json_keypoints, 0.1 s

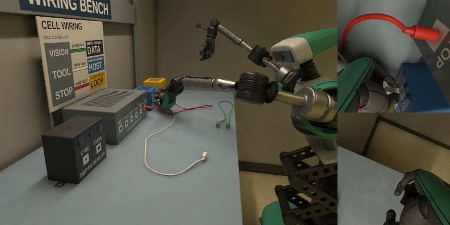R 642 -448 219, 32 67 -67, -1 -71 -71, 16, tips 17 25 107, 17 69 108, 7 44 74, -10 40 66, -21 39 59. L 807 -5 51, 75 -66 -7, 13 4 99, 0, tips 11 -41 123, 17 -58 126, 7 -45 63, -10 -43 56, -22 -42 51. Base. Camera 471 1157 370, 22 -93 -30, -97 -23 0
{"right": {"points": [603.5, -528.5, 299.4, 642.0, -435.5, 231.7, 641.6, -461.3, 205.9], "thumb": [17.3, 24.9, 106.8], "index": [17.3, 69.0, 108.3], "middle": [6.6, 43.8, 74.2], "ring": [-10.0, 40.1, 65.7], "little": [-21.2, 38.9, 59.4]}, "left": {"points": [717.3, 73.8, 59.8, 808.3, -5.1, 61.0, 805.7, -5.9, 41.2], "thumb": [10.5, -40.8, 123.0], "index": [16.7, -57.9, 125.6], "middle": [6.8, -45.4, 62.8], "ring": [-10.3, -43.5, 56.1], "little": [-22.1, -42.2, 50.9]}, "base": [0.0, 0.0, 0.000]}

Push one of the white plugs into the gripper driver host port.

{"right": {"points": [603.7, -528.6, 299.2, 642.2, -435.4, 231.6, 641.8, -461.6, 205.4], "thumb": [17.3, 25.1, 106.3], "index": [17.2, 68.4, 108.0], "middle": [6.6, 43.8, 73.6], "ring": [-10.1, 39.6, 65.0], "little": [-20.9, 38.7, 59.4]}, "left": {"points": [722.1, 72.7, 63.3, 813.0, -6.2, 64.5, 810.4, -7.0, 44.6], "thumb": [18.5, -69.8, 108.5], "index": [22.4, -24.7, 107.6], "middle": [6.8, -45.5, 62.8], "ring": [-10.4, -43.6, 56.0], "little": [-21.7, -42.2, 51.0]}}
